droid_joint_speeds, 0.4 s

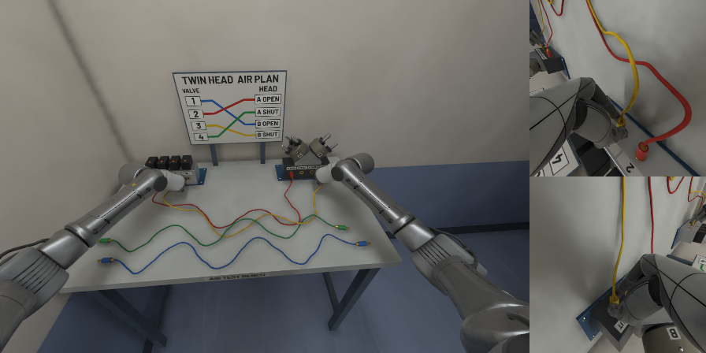R joints 32 41 -21 82 51 -52 -95, 798 -406 899, 78 -33 -53, 10 90 -42, 2, tips 16 37 134, 18 62 136, 7 49 68, -11 47 60. L joints 50 35 -46 70 60 -42 -93, 867 231 899, 84 16 -53, 10 90 42, 1, tips 16 -38 135, 17 -63 136, 7 -48 68, -11 -47 60. Torso joints 773. Base. Camera 139 -16 1483, 76 -14 -64, -18 -98 0

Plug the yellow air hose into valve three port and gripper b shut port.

[0.04, -0.01, -0.01, -0.06, 0.02, 0.01, -0.03, 1.00, 0.000, 0.000, 0.000, 0.000, 0.000, 0.000, 0.000, 0.000, 0.000, 0.000, 0.000, 0.000, 0.04, -0.03, -0.01, -0.10, 0.06, 0.02, -0.08, 1.00, 0.000, 0.000, 0.000, 0.000, 0.000, 0.000, 0.000, 0.000, 0.000, 0.000, 0.000, 0.000, 0.000, 0.000, 0.000, 0.000]
